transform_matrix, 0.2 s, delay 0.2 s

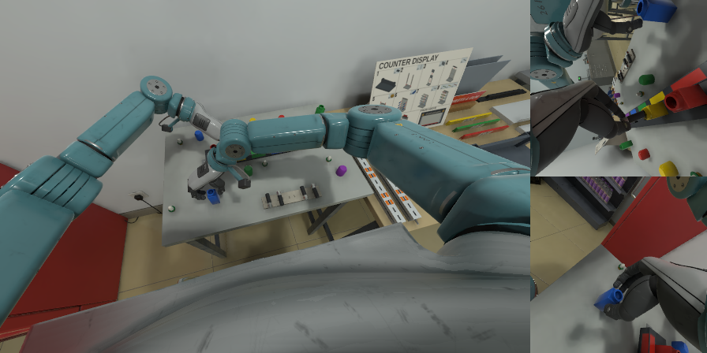R 385 87 62, 0 0 -100, 2 100 0, 35, tips 15 22 124, 21 72 125, 4 71 125. L 552 -16 124, 36 -63 -69, 87 50 0, 2, tips 16 -33 125, 16 -57 126, 7 -45 63. Base. Camera 131 -16 551, 48 -12 -87, -25 -97 0
right matrix: -1.000 0.019 0.000 0.385 0.019 1.000 -0.002 0.087 0.000 -0.002 -1.000 0.062; gripper: 0.035; thumb: 0.015 0.022 0.124; index: 0.021 0.072 0.125; middle: 0.004 0.071 0.125
left matrix: -0.343 0.866 0.363 0.552 0.600 0.499 -0.625 -0.016 -0.723 0.003 -0.691 0.124; gripper: 0.002; thumb: 0.016 -0.033 0.125; index: 0.016 -0.057 0.126; middle: 0.007 -0.045 0.063
base: 0.000 0.000 0.000

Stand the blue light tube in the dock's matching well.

right matrix: -1.000 0.023 0.001 0.386 0.023 1.000 -0.002 0.087 -0.001 -0.002 -1.000 0.051; gripper: 0.024; thumb: 0.015 0.027 0.124; index: 0.021 0.066 0.125; middle: 0.004 0.063 0.125
left matrix: -0.267 0.867 0.422 0.548 0.483 0.499 -0.720 -0.010 -0.834 0.012 -0.551 0.110; gripper: 0.000; thumb: 0.017 -0.042 0.123; index: 0.017 -0.047 0.123; middle: 0.007 -0.045 0.062
